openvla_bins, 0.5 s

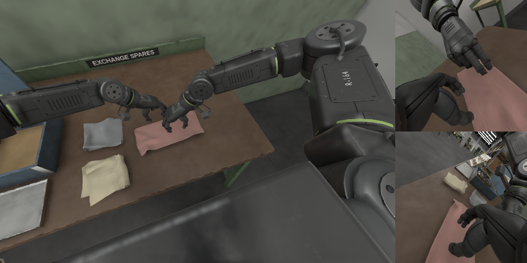R -77 -14 565, 0 53 85, -97 19 -12, 40, tips 13 13 104, 20 66 105, 5 66 105, -8 34 55, -18 33 50. L -165 -58 595, 0 53 85, -87 42 -26, 41, tips 13 -12 104, 20 -66 105, 5 -66 105, -8 -34 55, -18 -33 50. Base. Head -20 58. Camera 544, 0 -53 -85

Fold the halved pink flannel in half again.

112 151 153 129 118 110 128 128 128 128 128 128 128 128 128 128 128 128 128 128 128 128 142 141 158 129 136 141 129 128 128 128 128 128 128 128 128 128 128 128 128 128 128 128 128 128 128 128 128
